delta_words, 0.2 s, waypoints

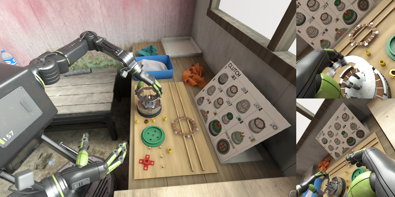R -148 400 240, 13 11 98, 96 24 -16, 96, tips 15 -12 123, 21 106 124, 4 106 125, -13 107 122, -28 104 102. L -21 547 611, 0 100 -7, -98 2 20, 96, tips 16 18 119, 21 -113 120, 4 -113 121, -13 -108 121, -31 -109 99. Base. Camera 1477, -3 69 73, 100 4 0

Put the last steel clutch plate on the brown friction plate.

R right 0 L down 9 away 1 cw 1t499496501i500504501m500502500r500503501l500499499 B500500500
